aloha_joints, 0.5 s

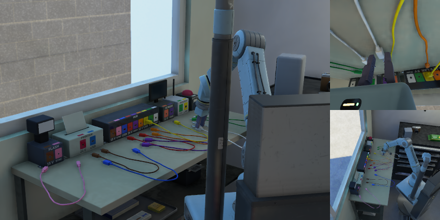R joints 10 39 18 97 -15 38 -39, 632 54 27, 20 15 -97, -60 80 0, 22. Torso joints 403. Base. Camera -1134 526 651, 94 -17 -29, -18 -98 1
[0.166, 0.673, 0.311, 1.701, -0.265, 0.671, -0.685, 0.31, 0.403, 0.000, 0.000, 0.000]

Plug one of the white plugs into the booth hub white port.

[0.162, 0.692, 0.306, 1.705, -0.263, 0.643, -0.675, 0.31, 0.403, 0.000, 0.000, 0.000]
